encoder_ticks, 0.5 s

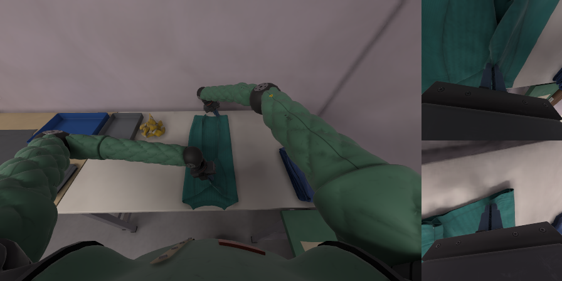R joints 82 0 -119 40 85 -85 44, 994 -51 35, 0 -50 -87, 2 -87 50, 2. L joints 64 41 -99 132 55 -63 96, 468 3 53, 1 -36 -93, 2 -93 36, 4. Torso joints 768. Base. Head 0 49. Camera 144 4 724, 65 0 -76, 0 -100 0
2982,2046,690,2507,3012,1083,2548,2,2775,2517,920,3544,2673,1329,3135,4,768,0,0,2048,2048,2602

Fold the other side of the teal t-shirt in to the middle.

2971,2028,680,2478,3005,1077,2543,5,2762,2532,911,3538,2652,1362,3122,1,768,0,0,2048,2048,2600
